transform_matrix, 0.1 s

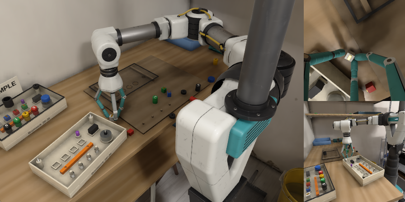R 489 -49 21, 0 0 -100, -87 -50 0, 16, tips 0 -29 200, 6 4 200, -6 3 199. Base. Camera -127 376 711, 54 -55 -64, -71 -70 0
matrix: 0.498 -0.867 -0.003 0.489 -0.867 -0.498 -0.004 -0.049 0.002 0.004 -1.000 0.021; gripper: 0.016; thumb: 0.000 -0.029 0.200; index: 0.006 0.004 0.200; middle: -0.006 0.003 0.199
base: 0.000 0.000 0.000

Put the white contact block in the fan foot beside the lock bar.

matrix: 0.498 -0.867 -0.003 0.488 -0.867 -0.498 -0.004 -0.049 0.002 0.004 -1.000 0.022; gripper: 0.013; thumb: 0.000 -0.025 0.200
